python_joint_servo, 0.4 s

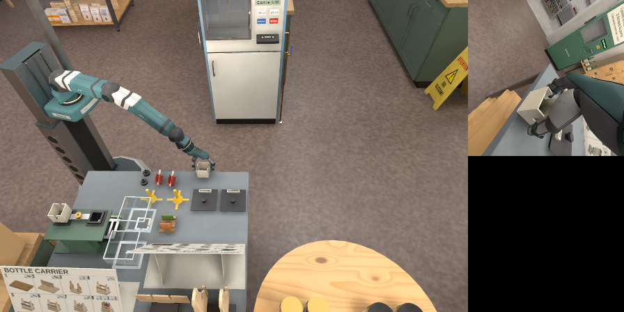R joints 7 79 44 17 -26, 833 -102 809, 6 -27 -96, 97 22 0, 74, tips 15 2 124, 24 91 125, 6 92 125. Torso joints 664. Base. Camera 1342 -973 2067, -23 60 -76, 95 30 -5
arm.servo_j([0.130, 1.381, 0.763, 0.304, -0.449])
arm.gripper.move(0.074)
arm.move_thumb(0.015, 0.002, 0.124)
arm.move_index(0.024, 0.091, 0.125)
arm.move_middle(0.006, 0.092, 0.125)
torso.move(0.664)
base.move(0.000, 0.000, 0.000)

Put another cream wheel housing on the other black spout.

arm.servo_j([0.129, 1.423, 0.733, 0.290, -0.449])
arm.move_index(0.024, 0.092, 0.125)
